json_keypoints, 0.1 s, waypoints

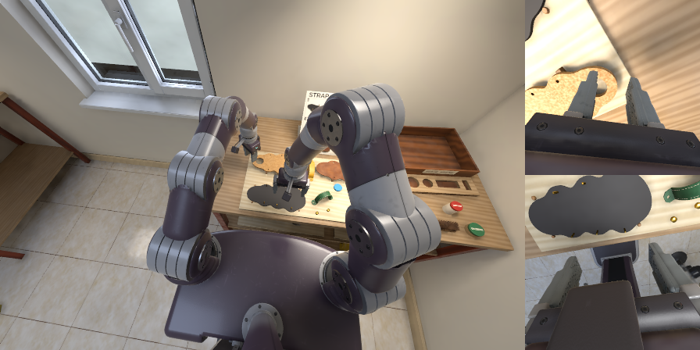R 348 -46 172, 0 0 -100, 0 -100 0, 94. L 551 140 86, -1 0 -100, 67 75 -1, 40. Base. Camera 11 10 846, 50 7 -86, 14 -99 0
{"right": {"points": [348.5, -45.8, 292.0, 348.3, 11.0, 171.9, 348.3, -103.0, 172.1]}, "left": {"points": [552.2, 140.3, 206.2, 571.0, 162.4, 86.0, 531.2, 117.8, 86.5]}, "base": [0.0, 0.0, 0.000]}

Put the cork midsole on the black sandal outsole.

{"right": {"points": [347.6, -46.0, 292.0, 347.4, 10.9, 171.9, 347.5, -103.1, 172.0]}, "left": {"points": [579.4, 118.3, 190.2, 600.3, 137.5, 70.2, 560.3, 97.1, 70.3]}, "base": [0.2, 0.6, 0.000]}
